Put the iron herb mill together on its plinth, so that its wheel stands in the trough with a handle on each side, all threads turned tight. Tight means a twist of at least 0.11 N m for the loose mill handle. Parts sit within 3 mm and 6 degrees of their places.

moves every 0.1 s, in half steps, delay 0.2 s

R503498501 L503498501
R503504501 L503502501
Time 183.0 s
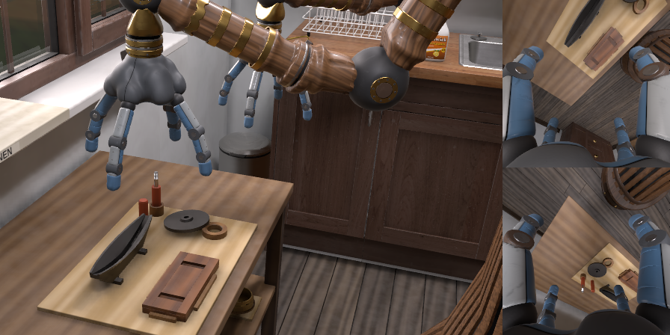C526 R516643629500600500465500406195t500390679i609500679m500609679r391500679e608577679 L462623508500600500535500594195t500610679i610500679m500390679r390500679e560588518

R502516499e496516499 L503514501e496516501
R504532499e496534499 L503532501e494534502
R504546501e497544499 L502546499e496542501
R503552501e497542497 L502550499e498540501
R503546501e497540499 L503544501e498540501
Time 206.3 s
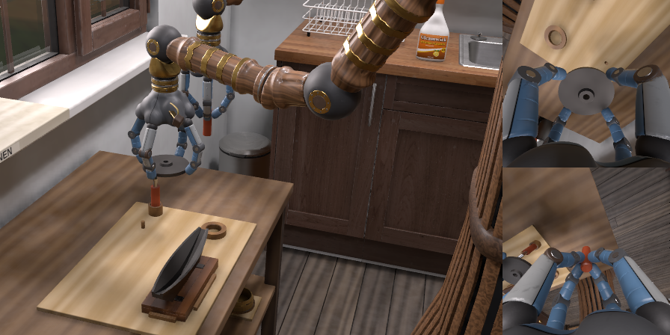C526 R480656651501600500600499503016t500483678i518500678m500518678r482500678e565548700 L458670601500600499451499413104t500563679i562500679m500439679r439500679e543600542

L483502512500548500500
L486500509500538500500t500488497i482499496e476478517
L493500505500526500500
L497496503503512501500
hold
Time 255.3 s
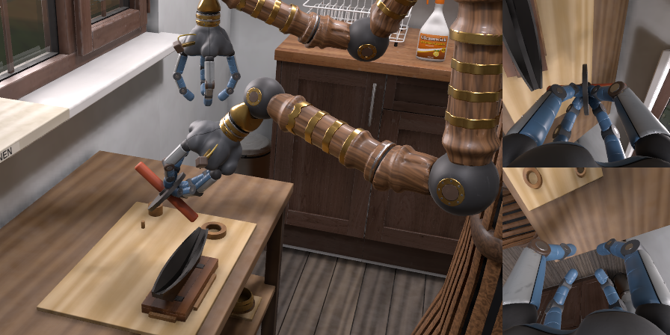C526 R479644650500600499485501599059t500460679i540500678m500539679r461500678e579604652 L469663557444582513426458448007t500514677i514498679m502487677r487502678e592619486

L514480413486502454500t502486491r527487481
L514484419486502454500t502486491i470513479
L511488428486502454500t502486491i470514478r527486481
L509498446489500462500t502486491
L505516466492500471500t502486491m488523484
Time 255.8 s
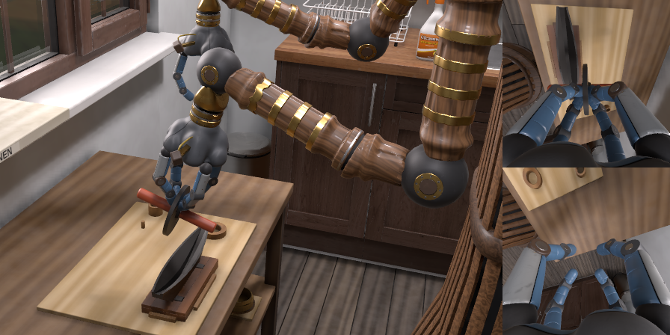C526 R479644650500600499485501599059t500460679i540500678m500539679r461500678e579604652 L474660536479598506413484454007t500514677i514498679m502487677r487502678e581620493

L504522482493500481500t502486491r527485481
Lt502486491i470514478
Lt502486491
Lt502486491i470515478m487523484
L502496499t502486491r527484481
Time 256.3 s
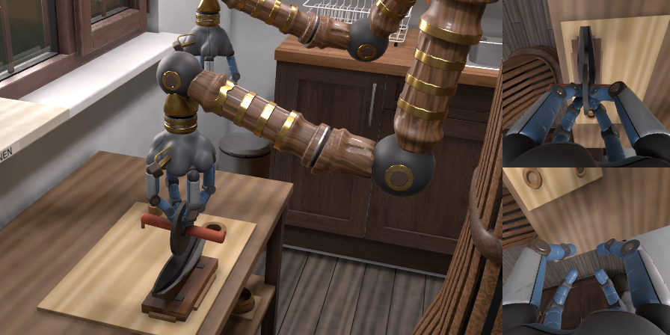C526 R479644650500600499485501599059t500460679i540500678m500539679r461500678e579604652 L476664528502600500411502455007t500514677i514498679m502487677r487502678e571619499

Lt503486491
Lt503486491
L503496501t503486491
Lt503486491
Lt503486491m486523484
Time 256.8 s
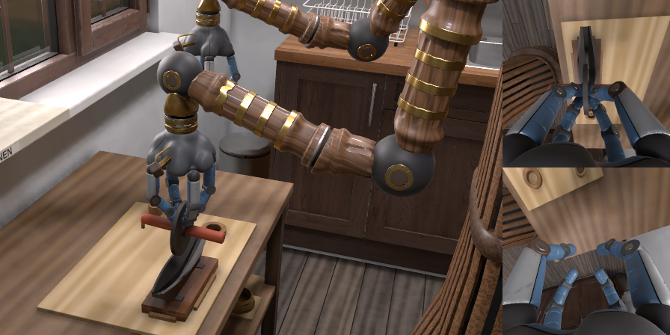C526 R479644650500600499485501599059t500460679i540500678m500539679r461500678e579604652 L476664528502600499411501455007t500514677i514498679m502487677r487502678e571619499

L502496499t503486491
Lt503486492
L502498499t503486492
L501506497501500497500t503486492
L499520498501502496500t503486491
L499532498t503486491m485522484
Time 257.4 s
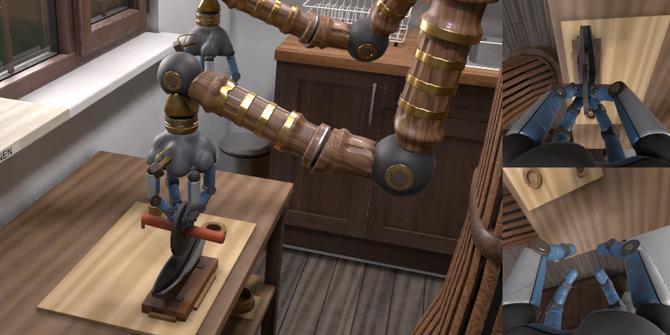C526 R479644650500600499485501599059t500460679i540500678m500539679r461500678e579604652 L476665528502600499411502455007t500514677i514498679m502487677r487502678e571619499

L502536499t503486491
L502532499t503486491
L502526499t503486491
L502518499t503486491
L502512499t504486491
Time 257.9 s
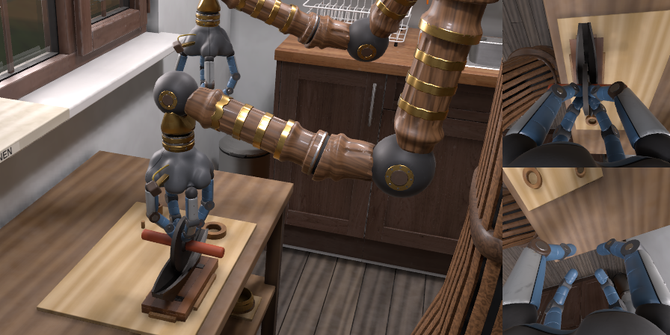C526 R479644650500600499485501599059t500460679i540500678m500539679r461500678e579604652 L475674528504600499410503456007t500514677i514498679m502487677r487502678e572619499

L502510499t504486491
L501508497t504486491
L501502497t504486491i470515477
Lt504486492m484522484
Lt504486492
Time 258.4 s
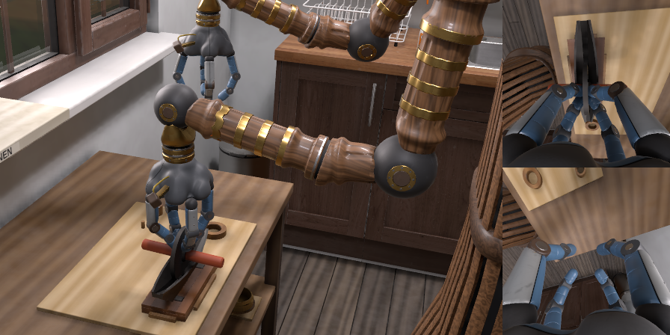C526 R479644650500600499485501599059t500460679i540500678m500539679r461500678e579604652 L475678528504600499410503456007t500514677i514498679m502487677r487502678e572619498

Lt504486492
L502504499t503489493i475508483m493518488r522492485
L502502499t501496498i492504496m496506497r507496496
R502498499 L502500499t500501500i501500500m500499500r499500500
L502500499t500502500m499499500
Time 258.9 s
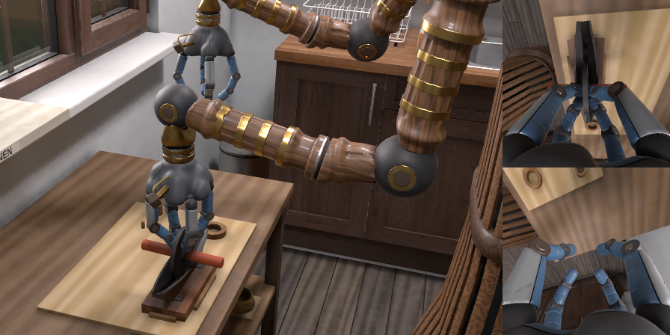C526 R479644650500600499485501599059t500460679i540500678m500539679r461500678e579604652 L475678528504600499410503456007t500514677i514498679m502487677r487502678e572619498

Lt500502500i502501500m499498500r498499500
Lt500503500m499498500r497499500
Lt500506500i507502499m499494500r492498500
Lt500514501i515503499m498486500r484497500
L502496499t500517501i520503499m498482501r480497500
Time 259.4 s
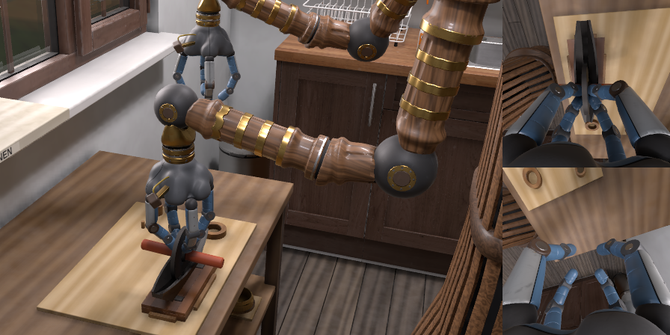C526 R479644650500600499485501599059t500460679i540500678m500539679r461500678e579604652 L475679528504600499410503456013t500517677i517497679m502484678r484503678e572619498

L502480499t500515501i517501501m499483501
L502462499501500502500t500508501i510500501r491500501
L504442499503500509500i504500501
L506428498505500520500
L506418498507500525500
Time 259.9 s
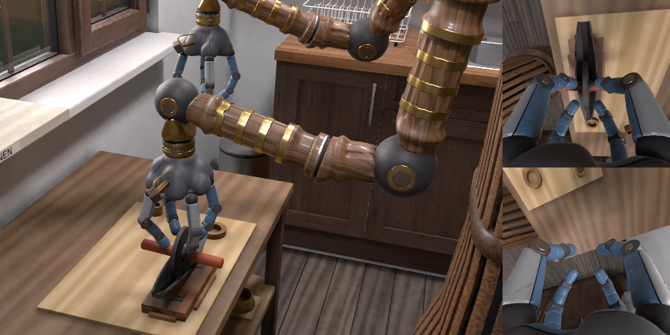C526 R479644650500600499485501599059t500460679i540500678m500539679r461500678e579604652 L475673528502600500410502456054t500537679i537500679m500464678r464500678e573619498

L505418496507500525500
L503432497507500519500
L502452499505500513500
L500476500
L500492500
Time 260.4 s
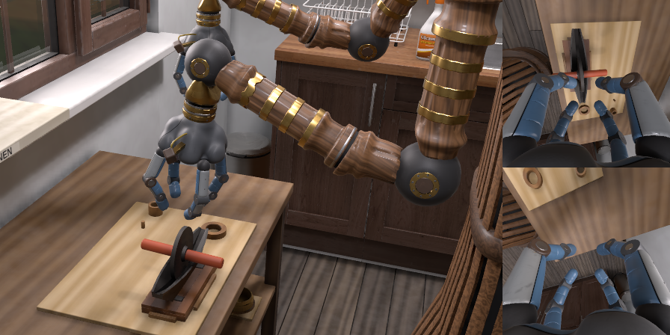C526 R480644650500600499485501599059t500460679i540500678m500539679r461500678e579604652 L476654528483598505411487455055t500538679i538500679m500463679r463500679e581620493

hold
hold
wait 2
L504498499
hold
hold
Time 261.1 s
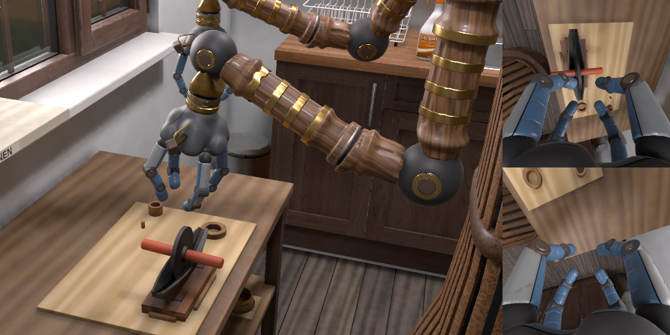C526 R479644650500600499485501599059t500460679i540500678m500539679r461500678e579604652 L475651528481598506412485455055t500538679i538500679m500463679r463500679e581620493

hold
hold
hold
hold
hold
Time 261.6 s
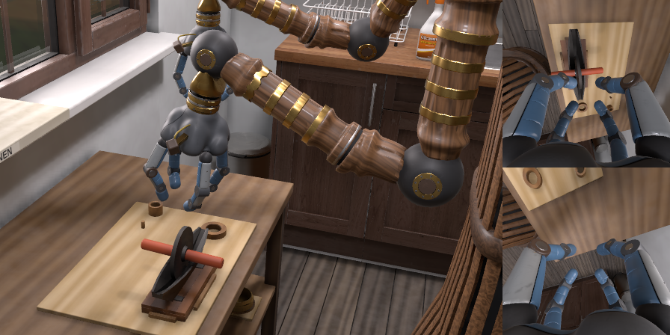C526 R479644650500600499485501599059t500460679i540500678m500539679r461500678e579604652 L475651528481598506412485455055t500538679i538500679m500463679r463500679e581620493

hold
hold
hold
hold
hold
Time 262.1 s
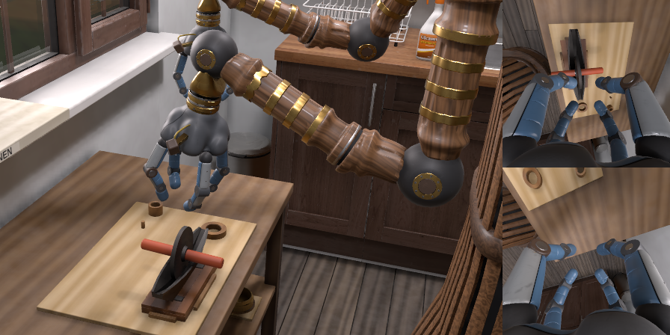C526 R479644650500600499485501599059t500460679i540500678m500539679r461500678e579604652 L475651528481598506412485455055t500538679i538500679m500463679r463500679e581620493

done
